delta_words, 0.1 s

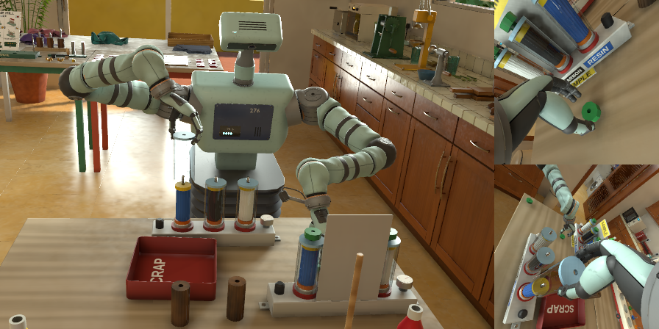R -130 423 1231, 0 100 0, 91 0 -41, 48, tips 13 8 105, 21 68 105, 5 69 105. L 223 674 1124, 0 100 1, -36 0 93, 48, tips 13 -9 105, 20 -69 105, 5 -69 105. Base. Camera 1518, 2 37 93, 100 -7 0

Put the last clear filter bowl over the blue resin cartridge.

R down 6 close 15t502526495i498487498m500487497 L near 1 open 1t500500500i500500500m500500500 B500500500
